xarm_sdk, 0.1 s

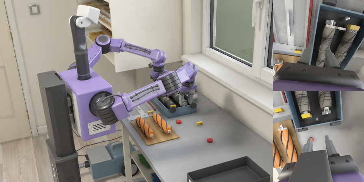R 595 -43 114, 3 24 -97, 99 -13 0, 42. L 561 190 114, -1 -1 -100, 99 -12 -1, 42. Base. Camera -382 -1545 964, 38 84 -40, 90 -44 -6
right.set_servo_cartesian([595.3, -42.7, 113.8, -179.9, -14.2, 82.5])
right.set_gripper_position(380)
left.set_servo_cartesian([560.6, 190.2, 114.2, -179.6, 0.4, 82.9])
left.set_gripper_position(380)
base.move(0.0, 0.0, 0.0)

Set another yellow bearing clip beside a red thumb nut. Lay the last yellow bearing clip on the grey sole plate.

right.set_servo_cartesian([578.9, 18.8, 112.7, -179.9, -11.1, 82.4])
left.set_servo_cartesian([622.0, 227.6, 112.5, -180.0, 0.0, 82.4])
